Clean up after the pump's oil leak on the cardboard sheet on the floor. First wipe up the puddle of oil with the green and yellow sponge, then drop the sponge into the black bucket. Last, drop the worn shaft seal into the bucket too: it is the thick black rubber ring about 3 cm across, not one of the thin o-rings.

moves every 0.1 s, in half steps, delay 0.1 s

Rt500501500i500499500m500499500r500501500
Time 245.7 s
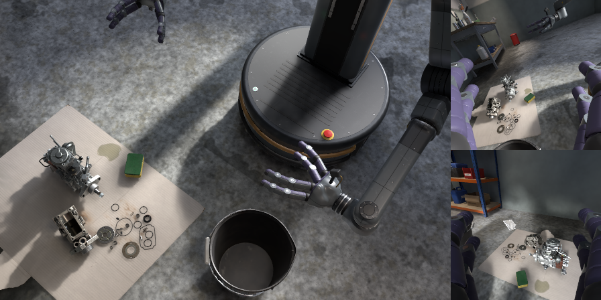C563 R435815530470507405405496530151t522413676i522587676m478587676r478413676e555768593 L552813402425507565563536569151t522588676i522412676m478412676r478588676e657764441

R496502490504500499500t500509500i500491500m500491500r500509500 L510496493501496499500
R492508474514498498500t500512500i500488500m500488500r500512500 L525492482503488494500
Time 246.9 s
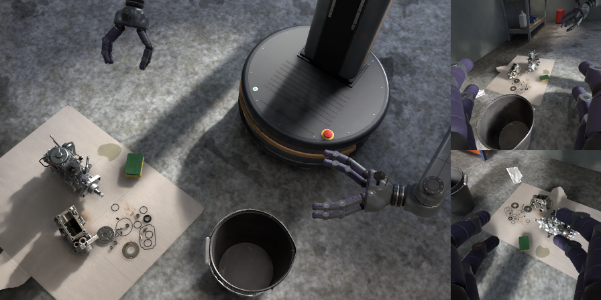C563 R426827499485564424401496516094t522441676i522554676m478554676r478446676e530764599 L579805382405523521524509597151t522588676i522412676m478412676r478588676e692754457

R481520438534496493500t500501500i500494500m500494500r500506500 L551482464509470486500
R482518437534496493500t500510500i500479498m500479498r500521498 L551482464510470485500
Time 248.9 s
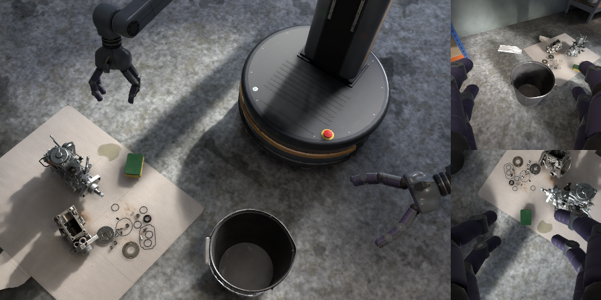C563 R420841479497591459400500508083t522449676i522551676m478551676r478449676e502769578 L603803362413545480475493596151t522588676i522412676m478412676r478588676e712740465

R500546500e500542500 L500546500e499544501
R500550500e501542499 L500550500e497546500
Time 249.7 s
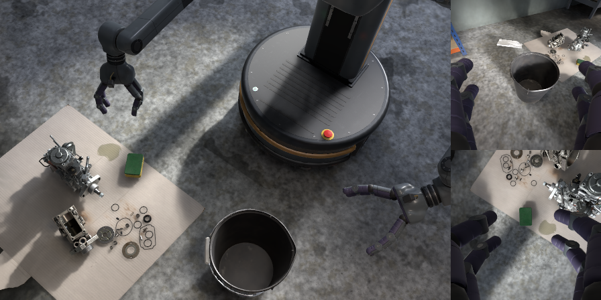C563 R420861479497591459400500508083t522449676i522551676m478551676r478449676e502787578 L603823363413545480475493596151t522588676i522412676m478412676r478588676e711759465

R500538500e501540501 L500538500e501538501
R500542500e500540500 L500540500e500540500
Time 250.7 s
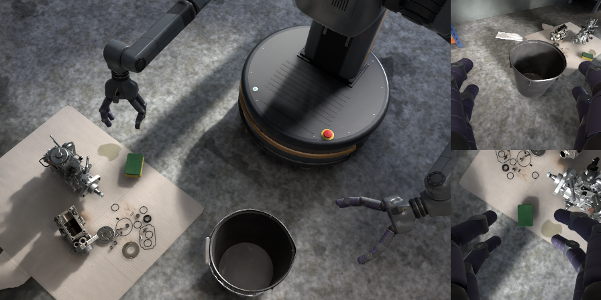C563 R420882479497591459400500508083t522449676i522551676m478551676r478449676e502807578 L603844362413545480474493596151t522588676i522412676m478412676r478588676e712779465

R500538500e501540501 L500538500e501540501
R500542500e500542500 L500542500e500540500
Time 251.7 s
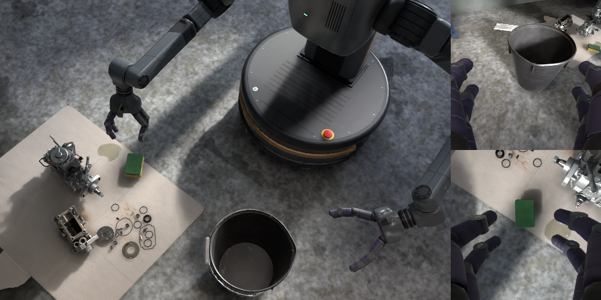C563 R420906479497591459400500508083t522449676i522551676m478551676r478449676e502832578 L603868362413545480475493596151t522588676i522412676m478412676r478588676e712804465

R501542499e501542501 L500542500e500542500
R500540500e501542501 L500542500e501542501
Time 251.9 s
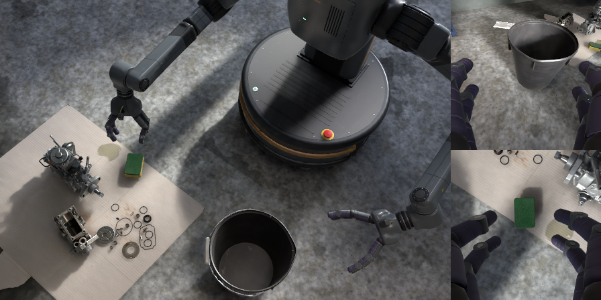C563 R420909479497591459400500508083t522449676i522551676m478551676r478449676e502835578 L603871362413545480475493596151t522588676i522412676m478412676r478588676e712806465

R500542500e500542500 L500542500e501542501
R500542500e500542500 L500540500e501542501
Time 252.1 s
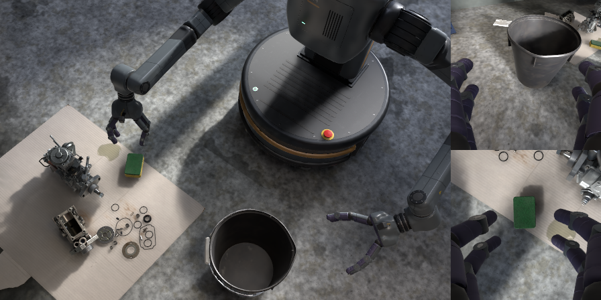C563 R420915479497591459400500508083t522449676i522551676m478551676r478449676e502842578 L603877362413545480475493596151t522588676i522412676m478412676r478588676e712813465

R500542500e500542500 L500540500e501540501
R500540500e501542501 L500540500e500540500
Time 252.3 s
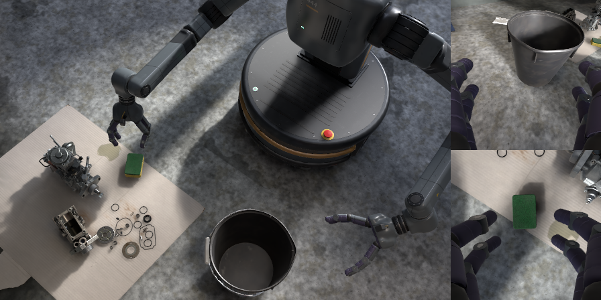C563 R420919479497591459400500508083t522449676i522551676m478551676r478449676e502846578 L603882362413545480474493596151t522588676i522412676m478412676r478588676e712818465

R500536500e501540501 L500538500e501540501
R500530500e500540503 L500532500e503536500
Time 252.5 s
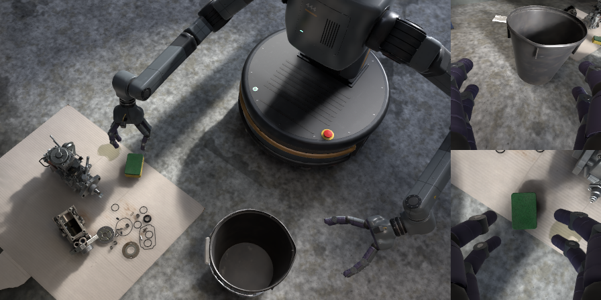C563 R420924479497591459400500508083t522449676i522551676m478551676r478449676e502851578 L603886362413545480475493596151t522588676i522412676m478412676r478588676e712822465

R500524500e498532504 L500524500e504528502
R500518500e500522503 L500516500e501520501
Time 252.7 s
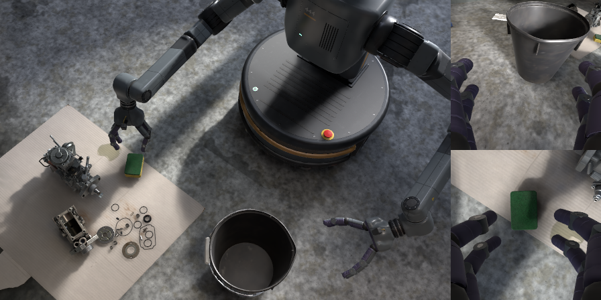C563 R420926479497591459400500509083t522449676i522551676m478551676r478449676e502855578 L603889362413545480474493596151t522588676i522412676m478412676r478588676e712826465

R500510500e500510500 L500510500e500510500
Le500504500
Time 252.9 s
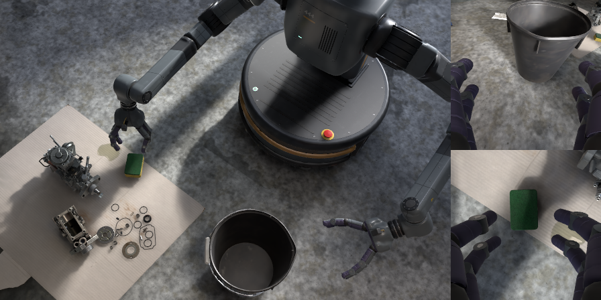C563 R420927479497591459400500508083t522449676i522551676m478551676r478449676e502855578 L603889362413545480475493596151t522588676i522412676m478412676r478588676e712826465

hold
hold
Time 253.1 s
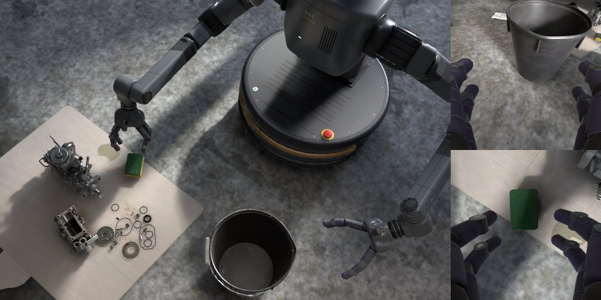C563 R420928479497591459400500508083t522449676i522551676m478551676r478449676e502856578 L603890362413545480475493596151t522588676i522412676m478412676r478588676e712827465

R500520489t500501500i500499500m500499500r500501500
R502542476
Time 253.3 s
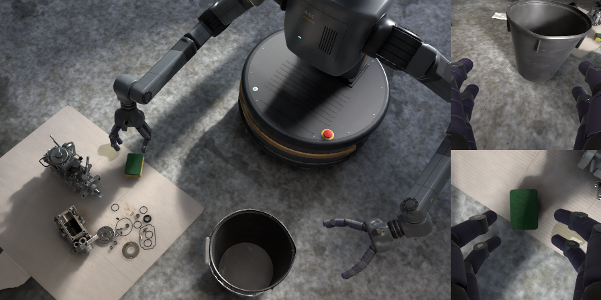C563 R420928479497591459400500508083t522449676i522551676m478551676r478449676e502856578 L603890362413545480475493596151t522588676i522412676m478412676r478588676e712827465

R503558468
R501560466
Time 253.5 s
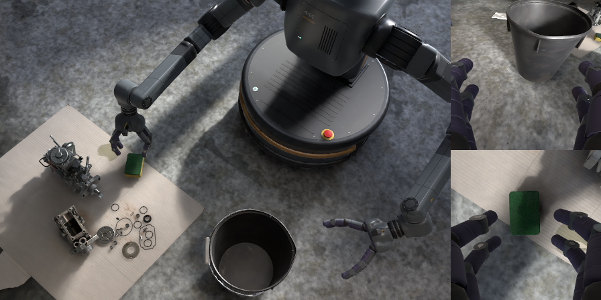C563 R420933476497591459400500508082t522449676i522551676m478551676r478449676e502857575 L603890362413545480475493596151t522588676i522412676m478412676r478588676e712827465

R502556470
R501548477t500504500i500496500m500496500r500504500
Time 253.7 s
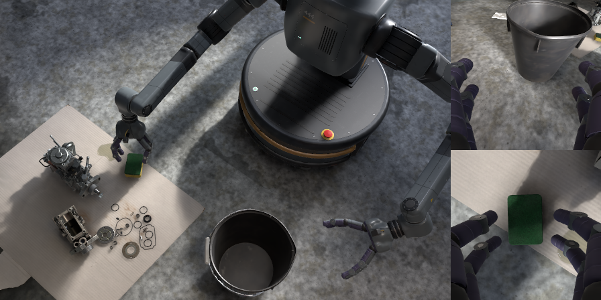C563 R420941471497591459400501508082t522449676i522551676m478551676r478449676e502858568 L603890362413545480475493596151t522588676i522412676m478412676r478588676e712827465

R501536483t500512500i500488500m500488500r500512500
R499524487t500512500i500488500m500488500
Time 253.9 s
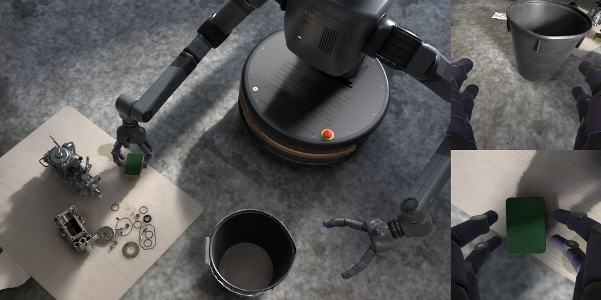C563 R420946469497591459400500508074t522454676i522547676m478547676r478453676e501858565 L603890362413545480475493596151t522588676i522412676m478412676r478588676e712827465

R500512494t500512500i500488500m500488500r500512500
R499504499t500502499i500497499m500497499r500503499
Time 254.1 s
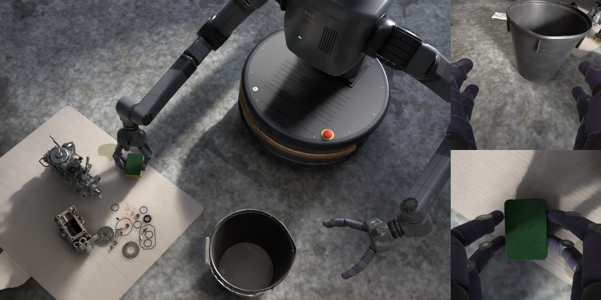C563 R420947469497591459400500508061t522460676i522541676m478541676r478459676e501859564 L603890362413545480475493596151t522588676i522412676m478412676r478588676e712827465

Rt500506499i500492499m500492499r500509499
Rt500509498i500488497m500487497r500513497
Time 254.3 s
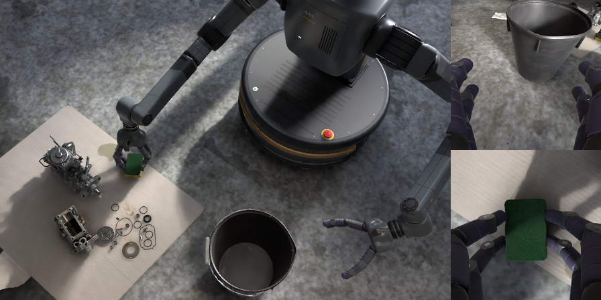C563 R420947468497591459400500508056t522462676i522538676m478539676r478461676e501859564 L603890362413545480475493596151t522588676i522412676m478412676r478588676e712827465

hold
Rt500507499i500490498m500488498r500512498
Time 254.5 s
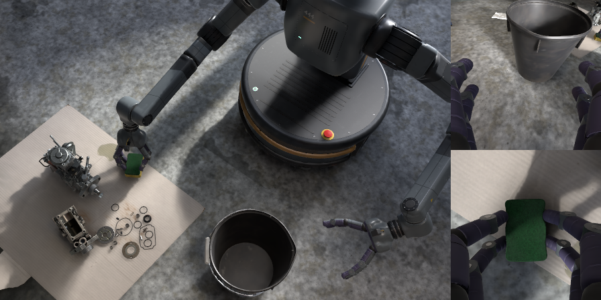C563 R420947468497591459400500508046t522467675i522532675m478535675r478465675e501859564 L603890362413545480475493596151t522588676i522412676m478412676r478588676e712827465

R499498501t500506499i500492499m500489498r500511498
R497490503500508500500
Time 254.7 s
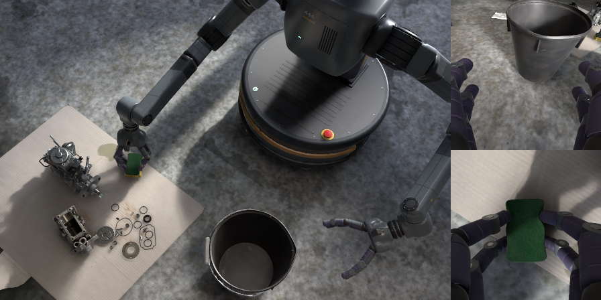C563 R420947468497591459400500508039t522470675i522528674m478532675r478468675e501859564 L603890362413545480475493596151t522588676i522412676m478412676r478588676e712827465

R494480505500516500500t500505499i500494499r500510498
R490468507500524500500t500503500i500497500m500493499r500507499
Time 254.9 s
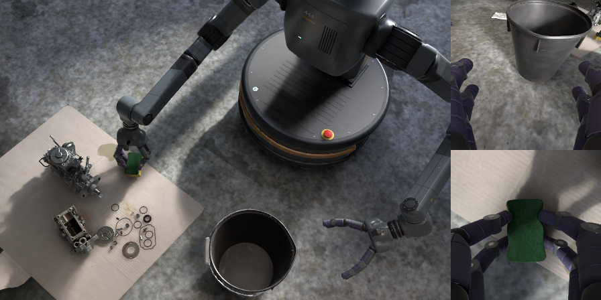C563 R420946469495591459401500512036t522472675i522527674m478531675r478469675e502859564 L603890362413545480475493596151t522588676i522412676m478412676r478588676e712827465

R481462509500530500500t500501501i500499501m500495500r500505500
R470468517500532500500i500500501m500496500r500504500
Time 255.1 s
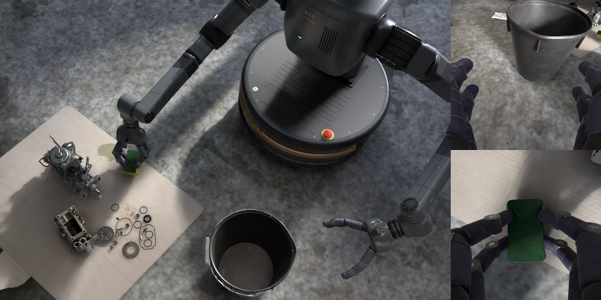C563 R418942470491591460402500522036t522472675i522527675m478531675r478469675e503859566 L603890362413545480475493596151t522588676i522412676m478412676r478588676e712827465

R458478523500532500500m500496500r500504500
R454498527500532500500i500499500m500496500
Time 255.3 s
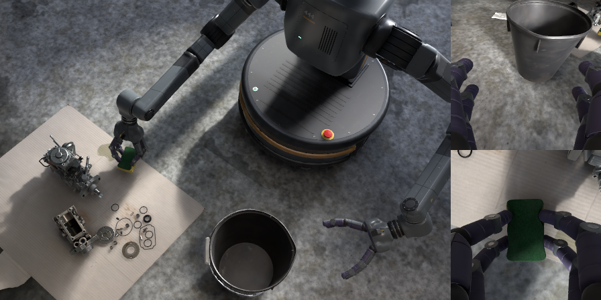C563 R414939472486591461406500534039t522471676i522529676m478532676r478468676e504860566 L603890362413545480475493596151t522588676i522412676m478412676r478588676e712827465

R458514525500530500500t500501500i500499500
R467518520500526500500m500496499r500504499
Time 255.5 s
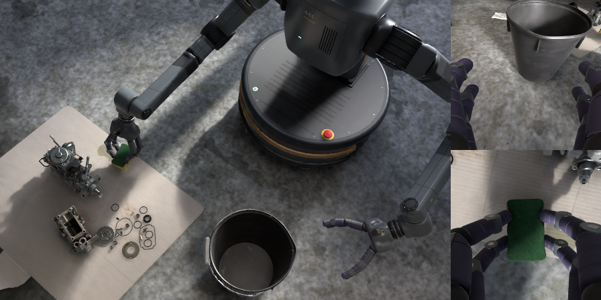C563 R409939475482591463411501545039t522471676i522529676m478533676r478467676e505860566 L603890362413545480475493596151t522588676i522412676m478412676r478588676e712827465

R474514513501520501500i500499499
R486508508501512501500
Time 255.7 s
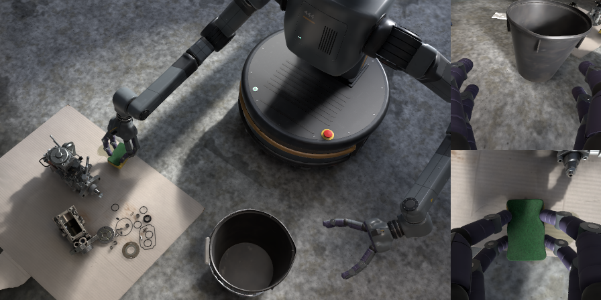C563 R405941477478591465416500554041t522470676i522530676m478533676r478467676e505860563 L603890362413545480475493596151t522588676i522412676m478412676r478588676e712827465

Rm500496499
R500500500i500499500
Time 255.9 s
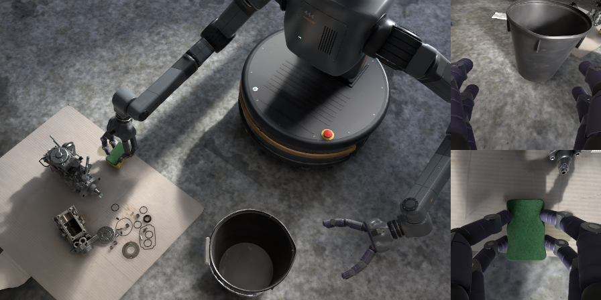C563 R404942478477591466417500556041t522470676i522531676m478534676r478466676e505861563 L603890362413545480475493596151t522588676i522412676m478412676r478588676e712827465

hold
R500502500
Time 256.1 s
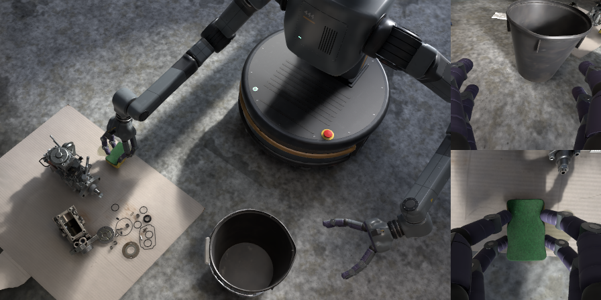C563 R404942478477591466417500556042t522470676i522531676m478534676r478466676e505861563 L603890362413545480475493596151t522588676i522412676m478412676r478588676e712827465

R494512503
R487522504t500501499
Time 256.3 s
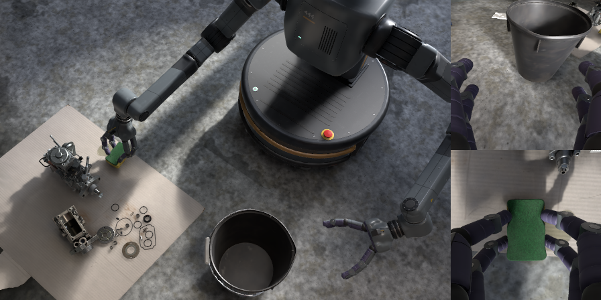C563 R404943478477591466417500556042t522470676i522532676m478534676r478466676e505861562 L603890362413545480475493596151t522588676i522412676m478412676r478588676e712827465

R479528506
R470526512
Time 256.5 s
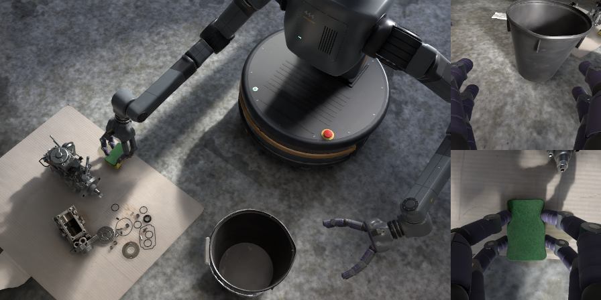C563 R402945478477591466417500556042t522470676i522532676m478534676r478466676e504860561 L603890362413545480475493596151t522588676i522412676m478412676r478588676e712827465

R461518523t500501500
R454508529
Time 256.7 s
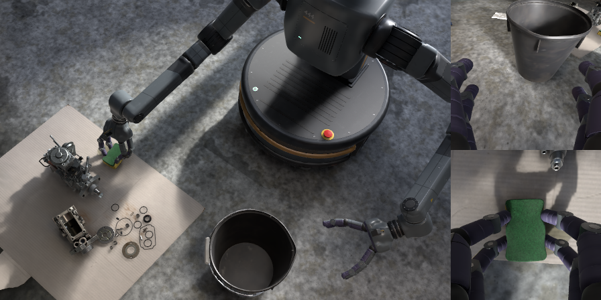C563 R399947480477591466417500556043t522469676i522532676m478534676r478466676e502859559 L603890362413545480475493596151t522588676i522412676m478412676r478588676e712827465

R451506535
R448504538
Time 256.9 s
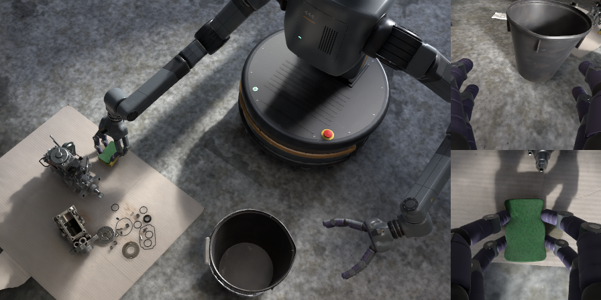C563 R392948484477591466417500556044t522469676i522532676m478533676r478465676e498857557 L603890362413545480475493596151t522588676i522412676m478412676r478588676e712827465

R448502538
R452502537
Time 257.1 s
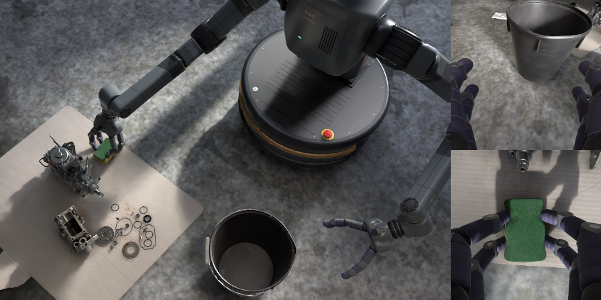C563 R387948488477591465417501556044t522469676i522532676m478533676r478465676e494854556 L603890362413545480475493596151t522588676i522412676m478412676r478588676e712827465

R472504537
R497504532
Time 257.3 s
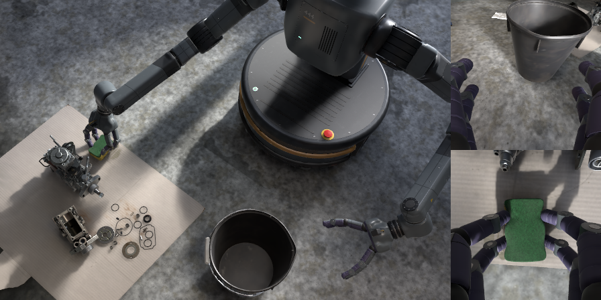C563 R383948491477591465417500556044t522469676i522532676m478533676r478465676e492853555 L603890362413545480475493596151t522588676i522412676m478412676r478588676e712827465

R525504509e517510530
R544504483
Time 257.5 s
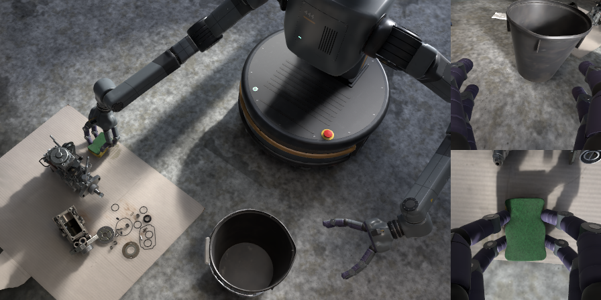C563 R385947493477591466417500556044t522469676i522532676m478534676r478466676e493854559 L603890362413545480475493596151t522588676i522412676m478412676r478588676e712827465

R553506469
R555506465r500504500
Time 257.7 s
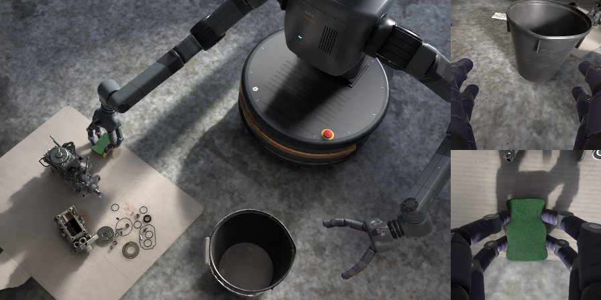C563 R390948490477591466417500556044t522469676i522532676m478534676r478467676e497856561 L603890362413545480475493596151t522588676i522412676m478412676r478588676e712827465

R556504464
R556504464
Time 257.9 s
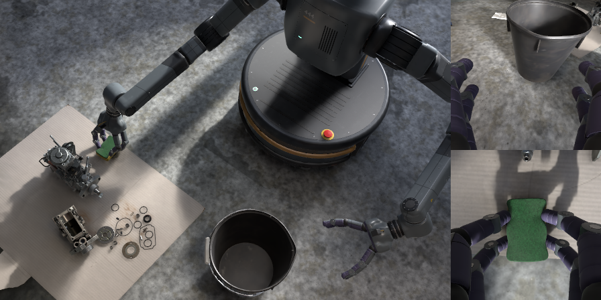C563 R396947486477591466417499556044t522469676i522532676m478535676r478467676e500858562 L603890362413545480475493596151t522588676i522412676m478412676r478588676e712827465

R554504467
R552502468
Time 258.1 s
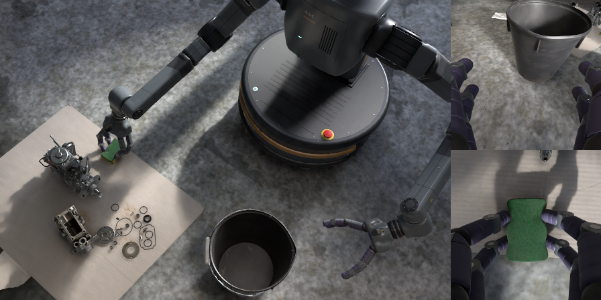C563 R400948483477591466417499556044t522469676i522532676m478535676r478467677e502859562 L603890362413545480475493596151t522588676i522412676m478412676r478588676e712827465

R546490473
R543474476
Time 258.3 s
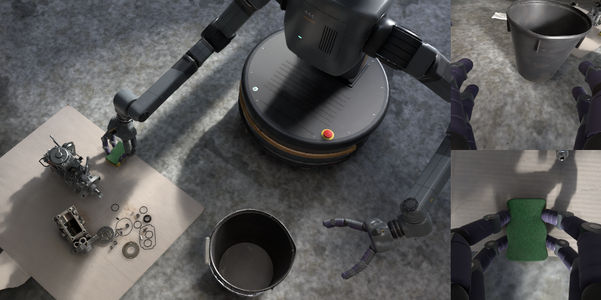C563 R406947479477591466417500556044t522469676i522532676m478534676r478466677e506861563 L603890362413545480475493596151t522588676i522412676m478412676r478588676e712827465

R548458475
R558448474e529510528
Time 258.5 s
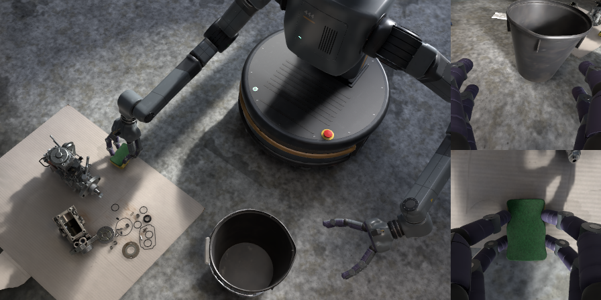C563 R411942477477591466417500556043t522469676i522532676m478534676r478466677e509862565 L603890362413545480475493596151t522588676i522412676m478412676r478588676e712827465

R570446473497498500500
R576446473497496500500
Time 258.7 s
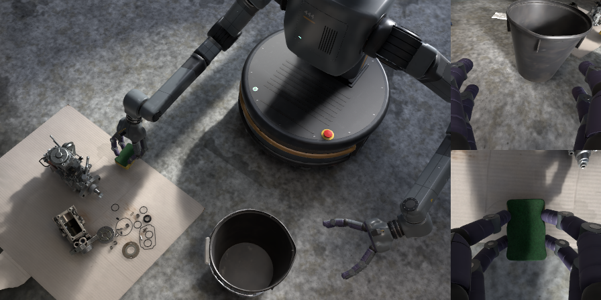C563 R418936474477591465417500555043t522469676i522532676m478534676r478466677e513864569 L603890362413545480475493596151t522588676i522412676m478412676r478588676e712827465

R579446470500496500500
R577444472500496500500
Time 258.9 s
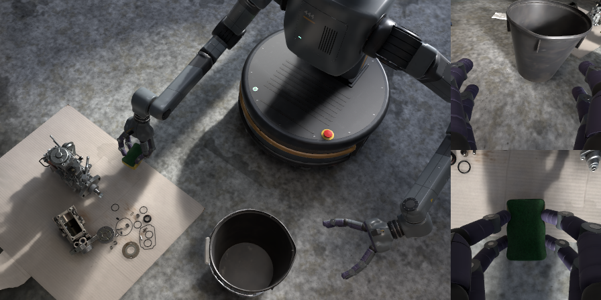C563 R427930471477591465416500554043t522469676i522532676m478534676r478466677e518865571 L603890362413545480475493596151t522588676i522412676m478412676r478588676e712827465

R580444472499496499500
R579444473499496499500e528504515
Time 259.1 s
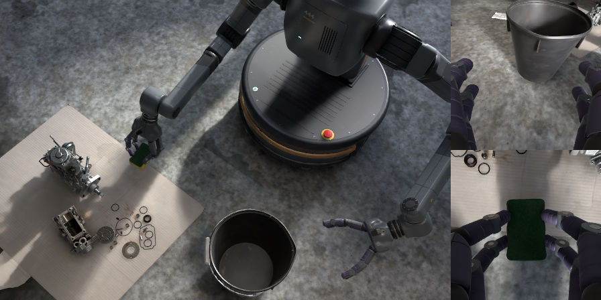C563 R433926468477590464415500553043t522469676i522532676m478534676r478466677e520865572 L603890362413545480475493596151t522588676i522412676m478412676r478588676e712827465

R577444472499496501500
R577446472499496501500
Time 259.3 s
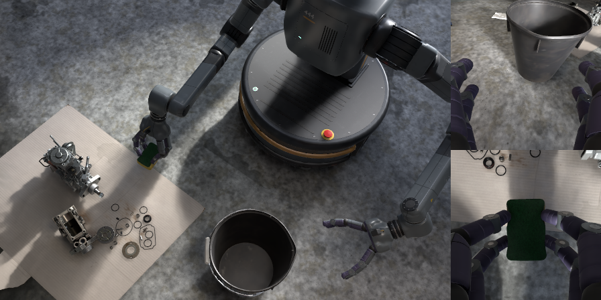C563 R444918465477590463415500552043t522469676i522532676m478534676r478466677e525866574 L603890362413545480475493596151t522588676i522412676m478412676r478588676e712827465

R573450473499496499500
R567452476499496499500
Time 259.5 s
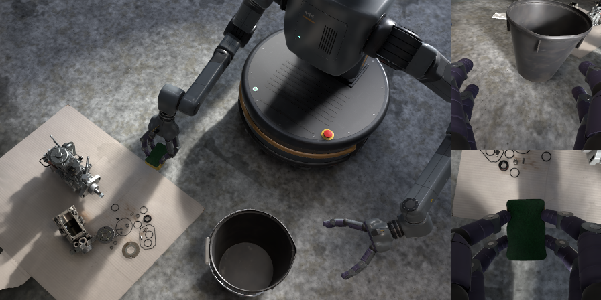C563 R452912461478590462414500551043t522469676i522532676m478534676r478466677e528867574 L603890362413545480475493596151t522588676i522412676m478412676r478588676e712827465

R557460479
R544470483500498500500
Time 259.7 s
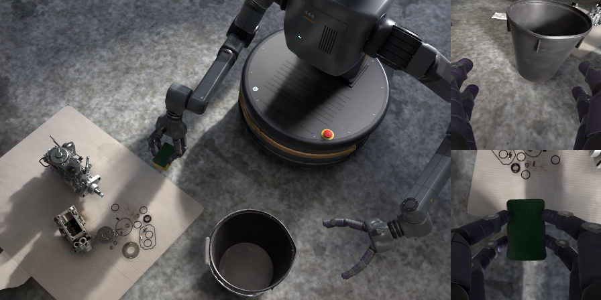C563 R459908459478590462413500550043t522469676i522532676m478534676r478466677e530867574 L603890362413545480475493596151t522588676i522412676m478412676r478588676e712827465

R522484491
Re494498503
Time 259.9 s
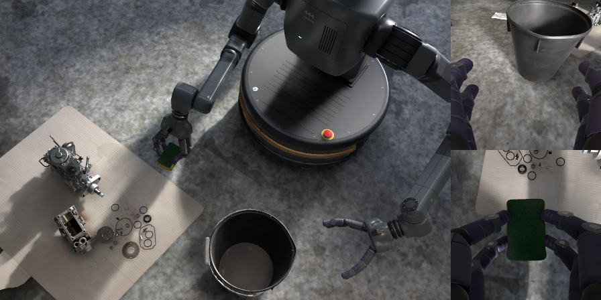C563 R461906458478590462413500550043t522469676i522532676m478534676r478466677e531867573 L603890362413545480475493596151t522588676i522412676m478412676r478588676e712827465

R500500500
hold
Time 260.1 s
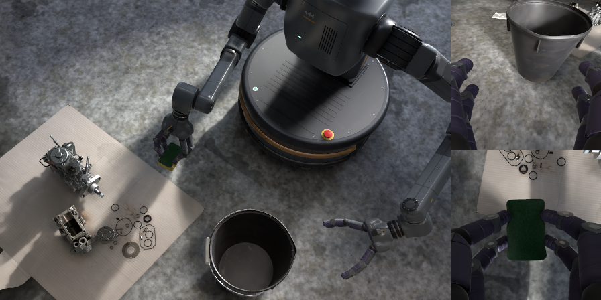C563 R462906458478590462413500550043t522469676i522532676m478534676r478466677e530867574 L603890362413545480475493596151t522588676i522412676m478412676r478588676e712827465

hold
hold
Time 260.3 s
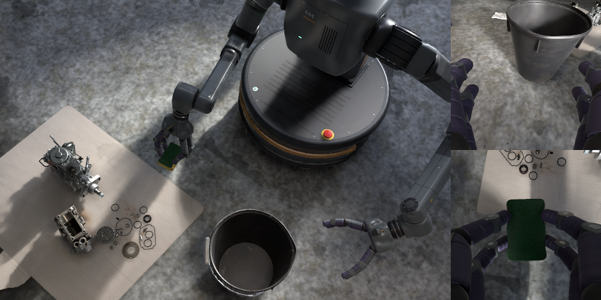C563 R462906458478590462413500550043t522469676i522532676m478534676r478466677e530867574 L603890362413545480475493596151t522588676i522412676m478412676r478588676e712827465

R515486481500498500500
R530472459
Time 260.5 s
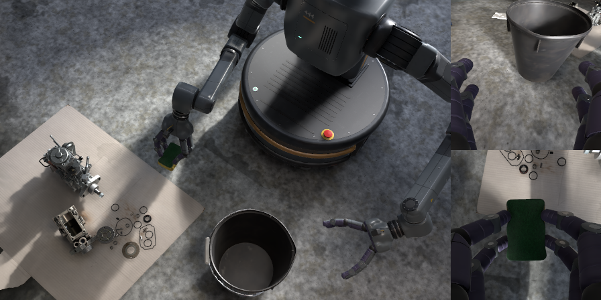C563 R463905456478590461413500549043t522469676i522532676m478534676r478466677e530867573 L603890362413545480475493596151t522588676i522412676m478412676r478588676e712827465

R542460442499496501500
R549456435499494501500
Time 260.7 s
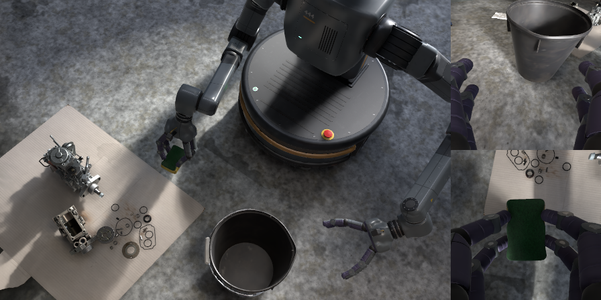C563 R467900450478589461412500548043t522469676i522532676m478534676r478466677e530868568 L603890362413545480475493596151t522588676i522412676m478412676r478588676e712827465

R553452428
R556450426499496499500e492504439
